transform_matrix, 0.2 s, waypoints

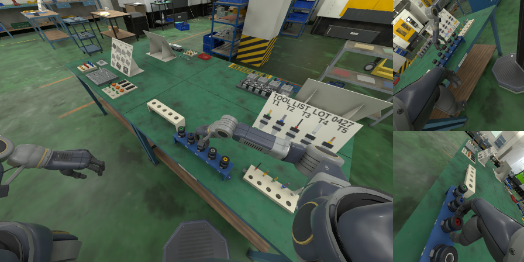R 504 -70 143, -1 -1 -100, 81 58 -1, 45, tips 15 16 125, 23 77 126, 6 77 125, -10 41 63, -22 39 58. L 340 374 225, 0 0 -100, -25 97 0, 40, tips 15 -19 124, 24 -74 125, 7 -74 125, -10 -40 66, -21 -39 60. Base. Camera 110 -6 712, 64 -6 -77, -9 -100 0
right matrix: -0.584 0.812 -0.005 0.504 0.812 0.584 -0.013 -0.070 -0.008 -0.012 -1.000 0.143; gripper: 0.045; thumb: 0.015 0.016 0.125; index: 0.023 0.077 0.126; middle: 0.006 0.077 0.125; ring: -0.010 0.041 0.063; little: -0.022 0.039 0.058
left matrix: -0.968 -0.251 0.000 0.340 -0.251 0.968 0.000 0.374 0.000 0.000 -1.000 0.225; gripper: 0.040; thumb: 0.015 -0.019 0.124; index: 0.024 -0.074 0.125; middle: 0.007 -0.074 0.125; ring: -0.010 -0.040 0.066; little: -0.021 -0.039 0.060
base: 0.000 0.000 0.000

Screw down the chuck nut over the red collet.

right matrix: -0.958 0.287 -0.007 0.506 0.287 0.958 -0.009 -0.070 0.004 -0.010 -1.000 0.145; gripper: 0.046; thumb: 0.015 0.017 0.125; index: 0.023 0.076 0.126; ring: -0.010 0.040 0.065; little: -0.022 0.039 0.059
left matrix: -0.968 -0.251 0.005 0.341 -0.251 0.968 0.004 0.374 -0.006 0.003 -1.000 0.225; ring: -0.010 -0.041 0.065; little: -0.021 -0.039 0.059
base: 0.000 -0.001 0.001
